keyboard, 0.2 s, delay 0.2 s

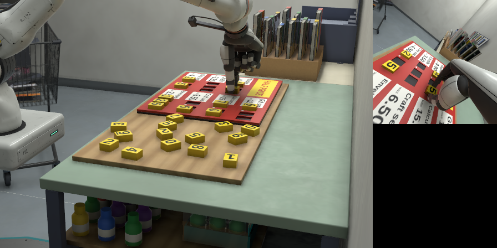R 148 410 1562, 2 100 3, 30 -4 95, 11, tips 22 45 176, 22 90 178, 9 64 91, -14 60 82, -31 58 74. Base. Camera 1319, 1 33 95, 100 -2 0

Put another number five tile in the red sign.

> z3 thumb 0 -2 0 index 0 2 0
